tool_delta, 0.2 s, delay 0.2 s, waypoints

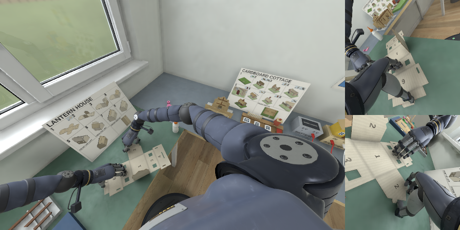R -256 693 334, -10 100 1, -61 -6 -79, 29, tips 16 16 107, 16 78 107, 6 44 74, -10 40 66, -21 39 60. L -306 677 142, 1 100 2, -85 2 -53, 94, tips 15 9 124, 21 -101 125, 5 -100 124, -13 -102 122, -28 -101 104. Base. Camera 691, 0 75 66, 100 0 0

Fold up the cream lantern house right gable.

R503509502499500501499t500500500i500500500m500500500r501500500l500500500 L501502507499501500498t500498500i500499500m500500501r500499500l500499500 B500500500
